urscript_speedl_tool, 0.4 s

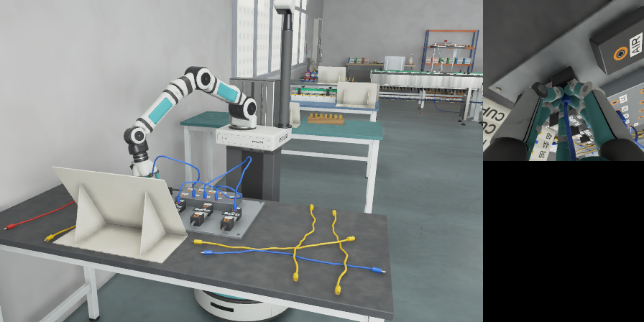R -365 615 1554, 22 97 -8, 95 -23 -21, 7, tips 0 -12 145, 16 -5 146, 8 11 145, -5 8 146, -8 -3 146. Base. Camera 1499, 0 29 96, 100 -1 0

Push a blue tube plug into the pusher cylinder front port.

speedl(in_tool([0.000, 0.002, -0.019, 0.01, -0.01, 0.00]), a=5)
rq_move(224)
set_thumb([0.000, 0.000, 0.000])
set_index([0.000, 0.000, 0.000])
set_middle([0.000, 0.000, 0.000])
set_ring([0.000, 0.000, 0.000])
set_little([0.000, 0.000, 0.000])
set_base([0.000, 0.000, 0.000])
